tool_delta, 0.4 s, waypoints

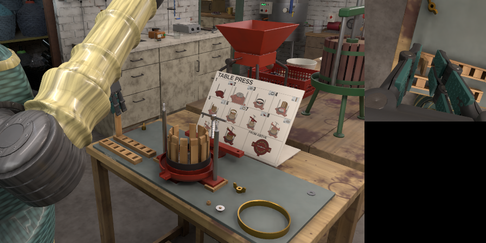R -268 498 1319, 20 96 20, 71 0 -71, 23. Base. Camera 652, 0 39 92, 100 0 0

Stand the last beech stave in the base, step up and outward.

R500500500500499500477 B500500500
